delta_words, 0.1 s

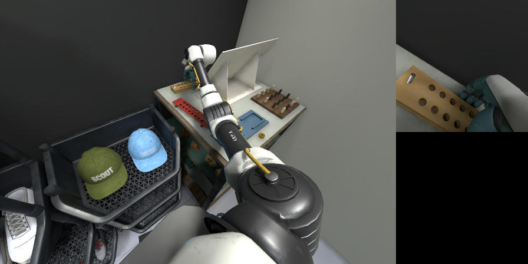R -12 426 723, 0 100 0, -55 0 84, 71, tips 15 4 125, 21 90 126, 4 90 125, -12 91 122, -27 92 108. Base. Head -46 45. Camera 457, 6 76 64, 100 -8 0

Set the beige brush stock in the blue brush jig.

R right 0 close 7t500503500i500496500m500495500r500496500l500495501 B500500500
